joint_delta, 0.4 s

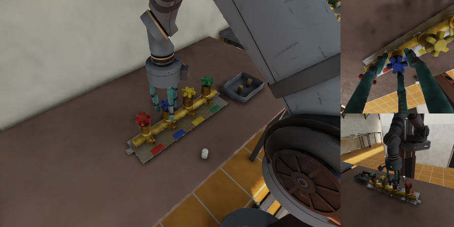R joints 3 54 48 97 -10 41 148, 439 -341 93, 0 0 -100, -57 -82 0, 58. Torso joints 816. Base. Camera 364 92 552, 10 -67 -74, -99 -9 -6

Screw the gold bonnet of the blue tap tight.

R538452489527505481163500 B500500500
